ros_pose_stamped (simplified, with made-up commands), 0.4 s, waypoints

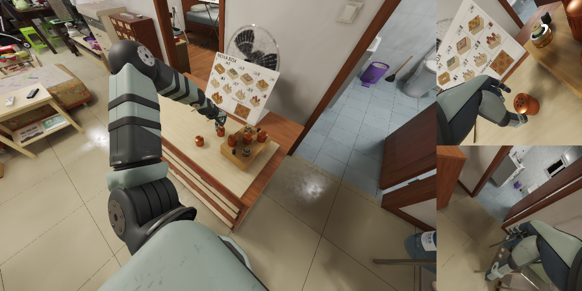R 345 -459 288, 1 -1 -100, 100 -4 1, 81, tips 13 -10 103, 18 89 104, 3 90 105, -11 90 102. L 523 419 78, 0 0 -100, -99 -13 0, 36, tips 13 -6 104, 12 -73 105, 6 -36 62, -8 -34 55. Base. Head 43 52. Camera 108 52 616, 45 42 -79, 68 -73 0
right_pose: {position: {x: 0.3448, y: -0.4593, z: 0.2879}, orientation: {x: 0.722, y: 0.692, z: 0.000, w: 0.004}}
right_gripper: {position: 0.0806}
right_thumb: {thumb_x: 0.0125, thumb_y: -0.0104, thumb_z: 0.1033}
right_index: {index_x: 0.0177, index_y: 0.0890, index_z: 0.1043}
right_middle: {middle_x: 0.0033, middle_y: 0.0896, middle_z: 0.1053}
right_ring: {ring_x: -0.0105, ring_y: 0.0899, ring_z: 0.1022}
left_pose: {position: {x: 0.5226, y: 0.4189, z: 0.0779}, orientation: {x: -0.750, y: 0.661, z: 0.000, w: 0.002}}
left_gripper: {position: 0.0357}
left_thumb: {thumb_x: 0.0126, thumb_y: -0.0062, thumb_z: 0.1044}
left_index: {index_x: 0.0123, index_y: -0.0729, index_z: 0.1052}
left_middle: {middle_x: 0.0057, middle_y: -0.0361, middle_z: 0.0620}
left_ring: {ring_x: -0.0082, ring_y: -0.0339, ring_z: 0.0554}
base: {forward: 0.0000, left: 0.0000, turn_left: 0.000}
head: {pan: 0.747, tilt: 0.906}

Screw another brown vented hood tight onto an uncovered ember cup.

right_pose: {position: {x: 0.3449, y: -0.4592, z: 0.2878}, orientation: {x: 0.722, y: 0.692, z: 0.001, w: 0.003}}
left_pose: {position: {x: 0.5248, y: 0.4188, z: 0.0502}, orientation: {x: -0.750, y: 0.662, z: 0.000, w: 0.002}}
left_gripper: {position: 0.0360}
left_thumb: {thumb_x: 0.0124, thumb_y: -0.0063, thumb_z: 0.1045}
left_index: {index_x: 0.0124, index_y: -0.0729, index_z: 0.1052}
left_middle: {middle_x: 0.0057, middle_y: -0.0362, middle_z: 0.0621}
left_ring: {ring_x: -0.0082, ring_y: -0.0335, ring_z: 0.0547}
base: {forward: 0.0000, left: -0.0001, turn_left: 0.000}
